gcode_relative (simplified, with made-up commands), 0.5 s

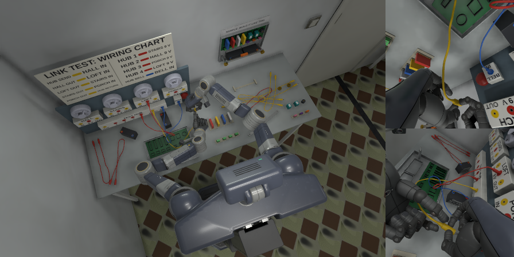R 593 3 181, -13 -15 -98, 15 97 -17, 0, tips 18 35 107, 19 55 108, 7 45 63, -10 43 56, -22 41 51. L 561 7 190, 98 -18 5, 0 26 96, 16, tips 15 -25 124, 15 -69 125, 6 -43 74, -10 -41 66, -21 -39 59. Base. Camera 11 177 1474, 35 -9 -93, -32 -95 -3

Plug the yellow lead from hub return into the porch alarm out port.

T1 G91 G1 X0.0 Y0.0 Z0.0 A0.0 B0.0 C0.0 S0.0
T2 G91 G1 X0.8 Y-0.5 Z-0.2 A0.0 B0.0 C0.0 S8.6
T2 M100 (thumb) -0.1 -4.4 -0.1
T2 M100 (index) 0.5 4.8 0.2
